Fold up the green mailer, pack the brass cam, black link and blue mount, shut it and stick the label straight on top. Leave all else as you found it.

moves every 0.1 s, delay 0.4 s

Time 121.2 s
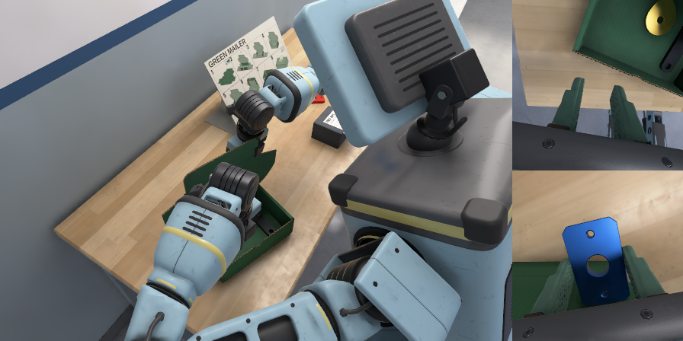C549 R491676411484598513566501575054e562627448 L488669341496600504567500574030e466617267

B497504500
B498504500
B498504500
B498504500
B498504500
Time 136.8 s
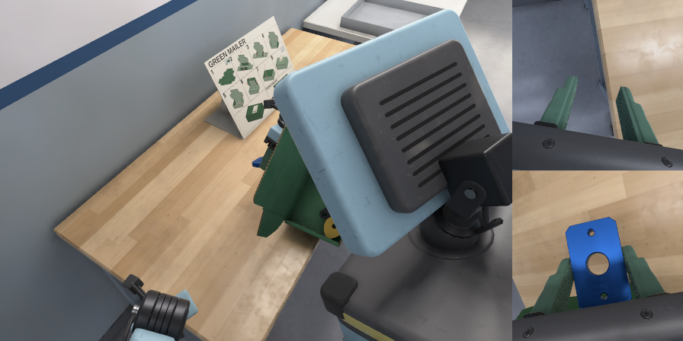C549 R507671406463591484554536577054e601634430 L452686307480594527581500559044e458626216

R493500500e493500498
Re498499500
hold
hold
R498499503
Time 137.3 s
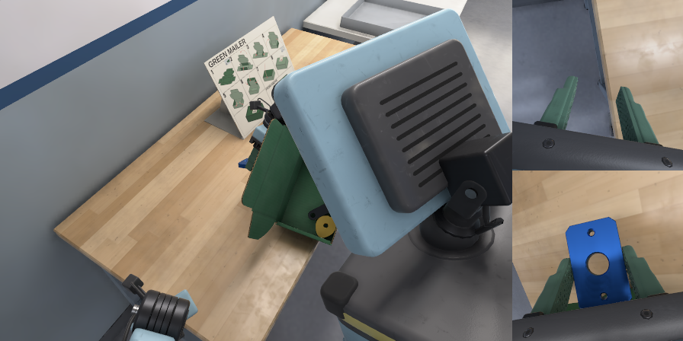C549 R500672406462591481553538576054e595635429 L452686307480594527581500559044e458626216

R496500506499501499500
R494500508
R494500509
R493500510499501499500
R492500510
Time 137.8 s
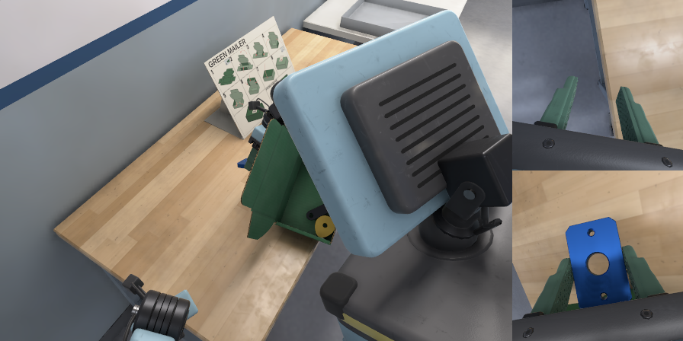C549 R499673408462590482553538576054e595635429 L452686307480594527581500558044e458626216

R491501511499501500500
R490502511499501500500
R489504511499501499500
R488506510500502499500
R488507509500502499500
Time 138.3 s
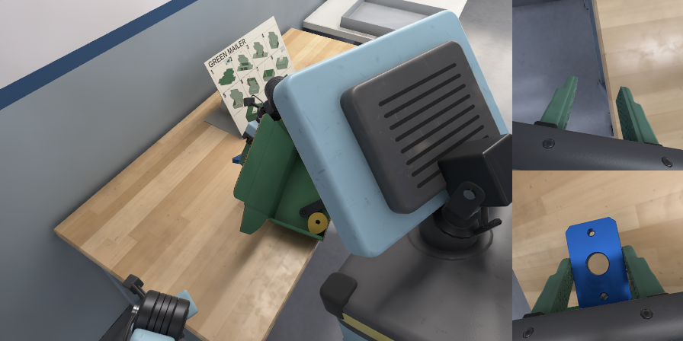C549 R495673413461590482555538574054e591635428 L452686307480594527581500559044e458626216

R487508508499502499500
R486510507499502500500
R485513505500502500500
R485513503500502499500
R485512502500502499500
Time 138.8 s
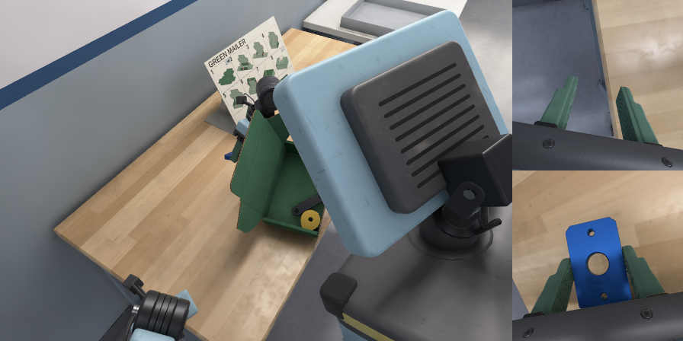C549 R488677419461590483558538572054e585637426 L452686307480594527581500559044e458626216

R486513500500502500500
R486514499
R486514500500502500500e487503491
R486514500502503500500e489502492
R487512500503504501500e491502494
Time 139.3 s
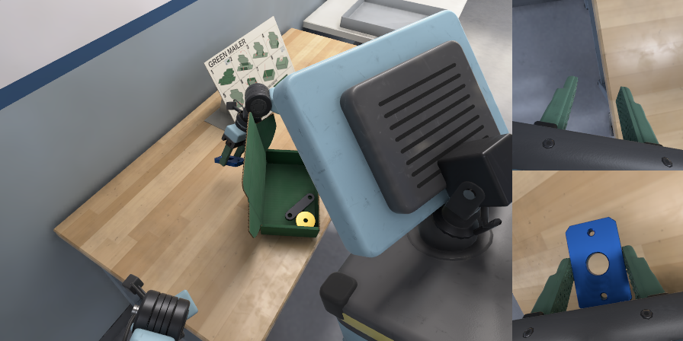C549 R480684421460590484560539570054e577640422 L452686307480594527581500559044e458626216

R488512499
R489509500
R491508500
R494504501503503501500
hold
